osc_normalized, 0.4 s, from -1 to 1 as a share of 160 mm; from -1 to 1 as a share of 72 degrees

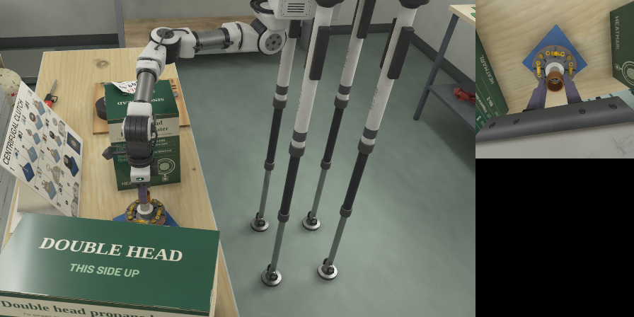R 651 472 152, 1 0 -100, 0 -100 0, 33. Base. Camera 556 1378 1035, -14 -76 -64, -99 13 6

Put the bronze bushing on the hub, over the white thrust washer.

[0.005, -0.001, -0.058, 0.000, 0.000, 0.000, 0.60, 0.000, 0.000, 0.000]
